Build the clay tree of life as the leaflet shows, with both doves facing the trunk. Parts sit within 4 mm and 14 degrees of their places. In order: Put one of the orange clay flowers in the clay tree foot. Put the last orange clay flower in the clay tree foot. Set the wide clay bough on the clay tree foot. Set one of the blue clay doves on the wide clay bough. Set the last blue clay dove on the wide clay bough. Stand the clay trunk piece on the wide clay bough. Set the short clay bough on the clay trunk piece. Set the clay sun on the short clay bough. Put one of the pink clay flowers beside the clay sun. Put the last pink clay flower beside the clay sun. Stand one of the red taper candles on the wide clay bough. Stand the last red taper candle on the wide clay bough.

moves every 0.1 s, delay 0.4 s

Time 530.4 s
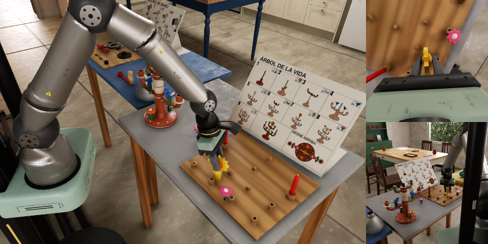C537 R528663408524596487454500411027e452540406

hold
hold
hold
hold
R500500500500500500494
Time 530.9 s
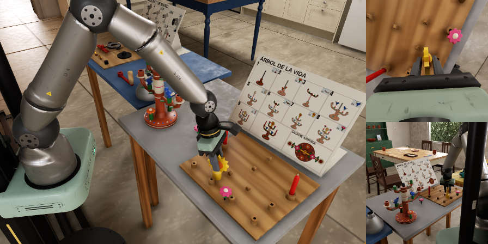C537 R528663408524596487454500411022e453540406

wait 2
R500494500
R500486500
R498477503
R496470507
R491464515500501500500
R485462524500503500500
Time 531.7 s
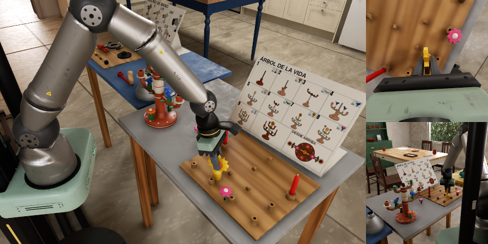C537 R528662408524596487454500411016e452540406

R481462530500504500500
R480463532500505500500
R480464533500506501500
R479465535500506501500
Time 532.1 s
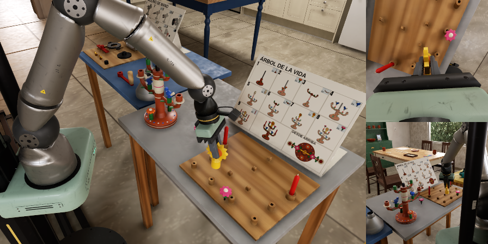C537 R526649411524596487454500411016e444534406

R479466536500506500500
R478467536500506500500
R478468536500506501500
R478468536500506500500
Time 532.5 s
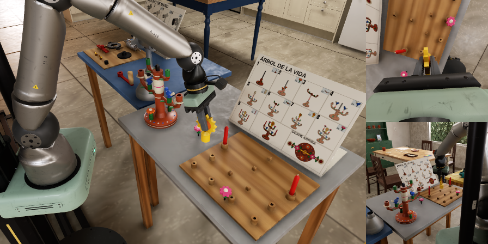C537 R516631427523596485446500416016e428528410

R477469537500506500500
R477470538500506500500
R477471538500506501500
R477472538500506501500
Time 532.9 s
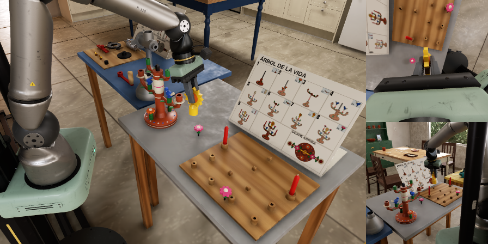C537 R507618441522596483439500420016e421526411

R476473540500506500500
R476476540500505500500
R475478541500505500500
R475481542500505501500
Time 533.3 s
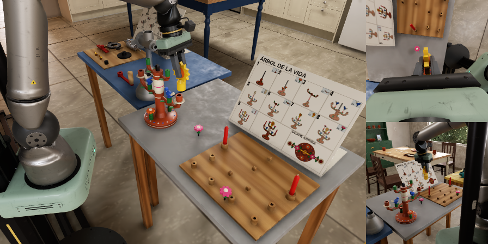C537 R496603460520596481431500427016e417525414

R475489541500504501500
R477497537500503500500
R483509528
R490520518
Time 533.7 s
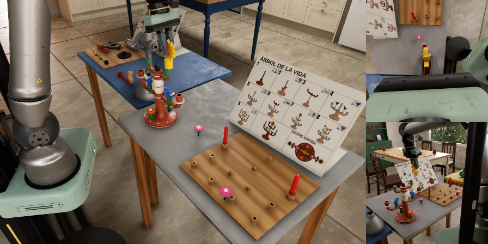C537 R485592478518596479426500433016e419527420

R495522509
R498517503
R499510500
hold
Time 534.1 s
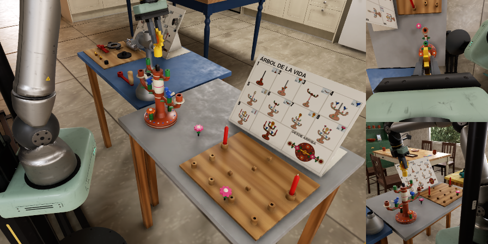C537 R477592491517596478423499436016e422529426

R500500500
hold
hold
R500500500
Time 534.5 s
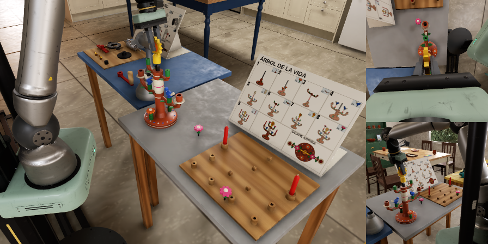C537 R475600493517596478423499436016e423529427

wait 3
R500501500
R500502500
R501504500
R501505500
R500505500500501500500
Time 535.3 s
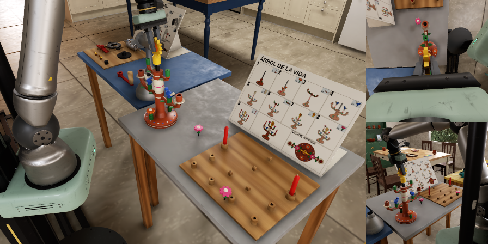C537 R475600494517596479423499436016e423529427

R499505500
R500505500
R500505500
R500505500
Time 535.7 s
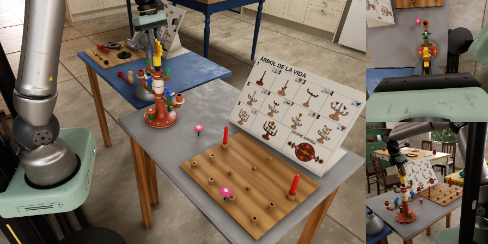C537 R475602494517596479423499436016e423530428

R500505500
R500505500
R500505500
R500505500
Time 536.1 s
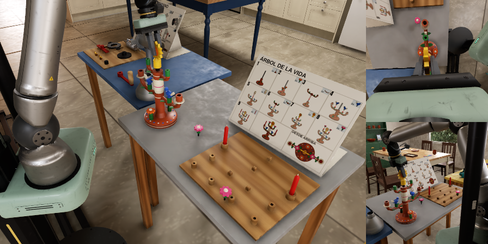C537 R475604493517596478423499437016e424530428

R500504500
R500502500
hold
hold
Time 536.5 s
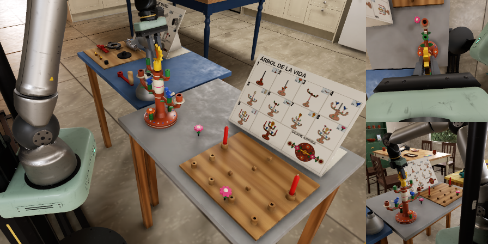C537 R475607494517596478423499437016e424530428

R500501500500500500513
hold
hold
hold
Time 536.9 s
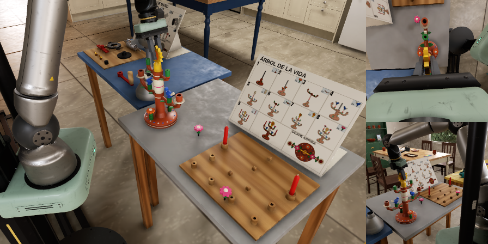C537 R475608493517596478423499437016e424530428

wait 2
R500493500
R500485500
R499475500
R500469500
R502473497
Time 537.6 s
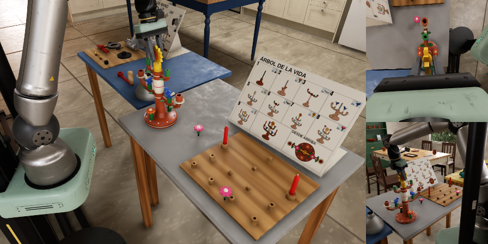C537 R475608493517596478423499437029e424530428

R504482492
R510493480500500500500
R516502469501500500500
R521510460
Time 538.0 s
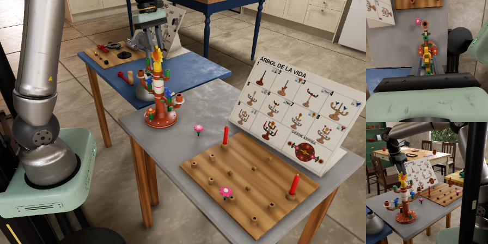C537 R475598494517596479423500436029e423529427

R523515456501500501500
R524518454
R523519454501500501503
R522520455502500501500
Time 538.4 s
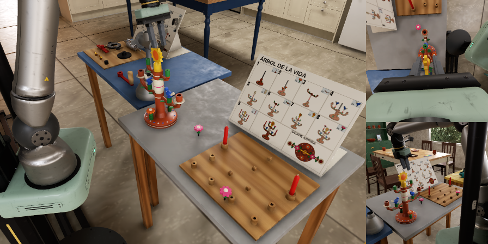C537 R480594485517596479423500436029e420528422

R523521455502500501506
R523522456501500501500
R523523457501500501508
R522524456501500501500
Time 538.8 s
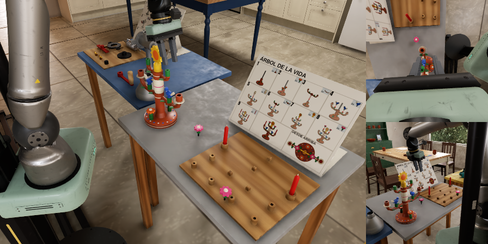C537 R491603463515597481423500436032e417525414

R522524456501500501506
R522524457502500501500
R522525457502500501505
R522526457501500501500
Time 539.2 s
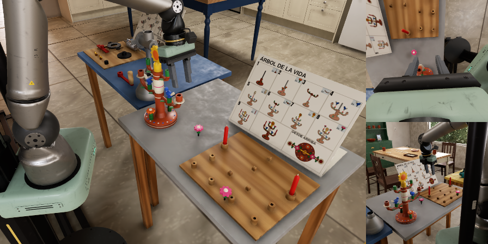C537 R500611446514598483423500436044e419525411

R522526458501500501500
R522527458
R521528458501500500500
R521529459502500501500
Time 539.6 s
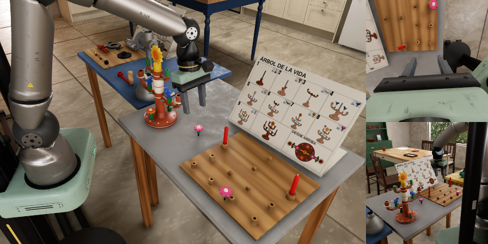C537 R510622426512598486423500436055e425527408

R521530460502500501503
R520532461e529516489
R518533464
R515532471500500500500
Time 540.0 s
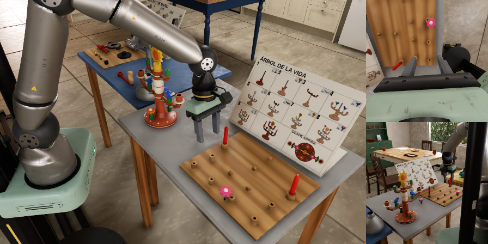C537 R520636405510599488423500436055e440532403

R510529479
R506523489
R502517497
R500509500
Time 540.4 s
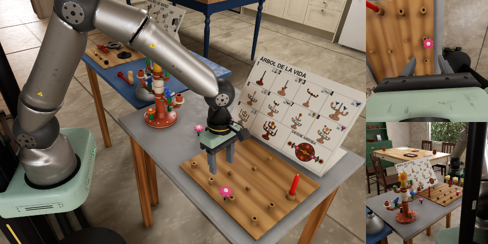C537 R528649391509599489423500436058e449538399

hold
hold
hold
hold
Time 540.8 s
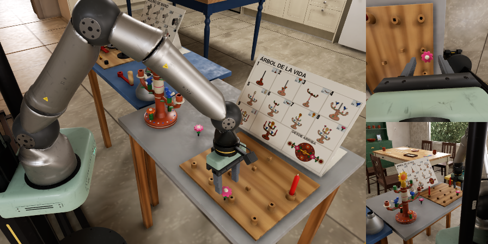C537 R531660385509599489423500436058e457543396

R500505500
R500510500500500500491
R500514500
R500516500500500500486
R500514500
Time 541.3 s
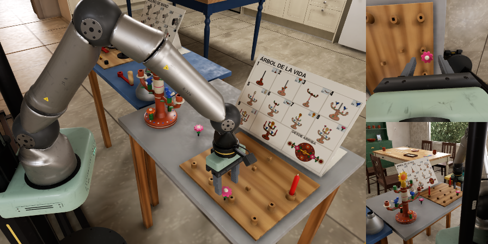C537 R531660385509599489423500436058e457543396

R500509500
R500504500
hold
hold
